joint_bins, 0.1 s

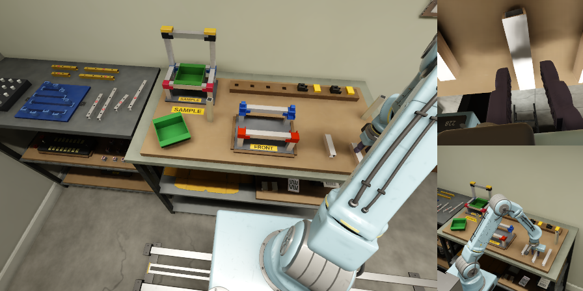R joints 25 32 -13 117 4 37 -62, 424 -257 70, 0 0 -100, 8 -100 0, 28. Torso joints 534. Base. Camera 10 192 658, 54 6 -84, 10 -99 0

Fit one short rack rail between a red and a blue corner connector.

128 130 128 129 129 123 129 100 128 128 128 128
